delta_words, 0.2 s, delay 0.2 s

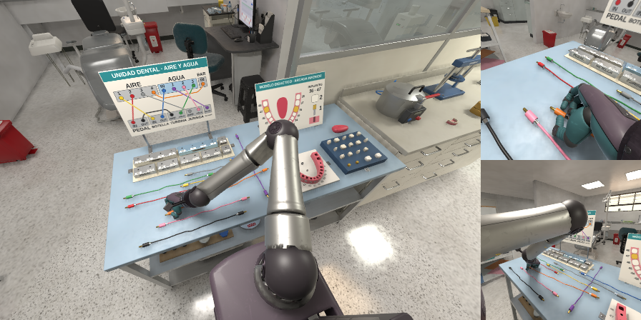R -297 785 352, -34 89 -30, -66 0 76, 5, tips 18 32 105, 18 61 106, 6 43 73, -10 40 65, -21 39 59. Base. Camera 1606, 0 77 64, 100 0 0

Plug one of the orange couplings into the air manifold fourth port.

R left 1 down 6 tipaway 0 open 1t500501501i500499502m500500502r500500501l500500500
